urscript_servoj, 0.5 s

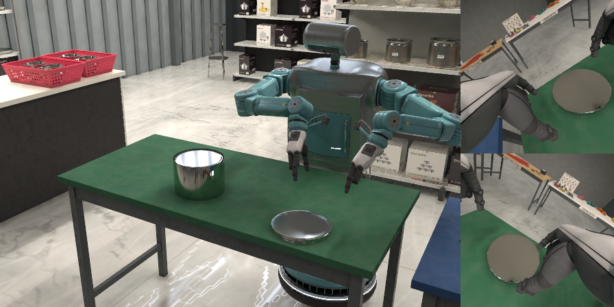R joints 95 4 -80 81 49 -79 81, 588 86 158, 1 23 -97, 100 0 1, 54, tips 15 0 125, 15 94 126, 6 44 74. L joints 82 58 -62 103 66 -68 48, 588 261 158, 0 -23 -97, -100 0 0, 55, tips 15 1 125, 15 -95 126, 6 -44 74. Torso joints 233. Base. Camera 1980 673 803, -79 -49 -36, -53 85 -1
servoj([1.6585, 0.0725, -1.3906, 1.4207, 0.8514, -1.3709, 1.4191]) # right
rq_move(112) # right
set_thumb([0.015, 0.000, 0.125]) # right
set_index([0.015, 0.094, 0.126]) # right
set_middle([0.006, 0.044, 0.074]) # right
servoj([1.4244, 1.0086, -1.0819, 1.8062, 1.1465, -1.1882, 0.8395]) # left
rq_move(108) # left
set_thumb([0.015, 0.001, 0.125]) # left
set_index([0.015, -0.095, 0.126]) # left
set_middle([0.006, -0.044, 0.074]) # left
set_torso([0.233])
set_base([0.000, 0.000, 0.0000])

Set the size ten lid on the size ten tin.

servoj([1.5240, 0.0972, -1.4462, 1.1367, 0.8094, -1.0736, 1.2358]) # right
rq_move(86) # right
set_thumb([0.015, -0.007, 0.125]) # right
set_index([0.015, 0.101, 0.126]) # right
set_middle([0.006, 0.044, 0.075]) # right
servoj([1.3273, 0.7668, -1.1456, 1.4443, 1.0218, -0.9918, 0.7391]) # left
rq_move(86) # left
set_thumb([0.015, 0.007, 0.125]) # left
set_index([0.015, -0.100, 0.126]) # left
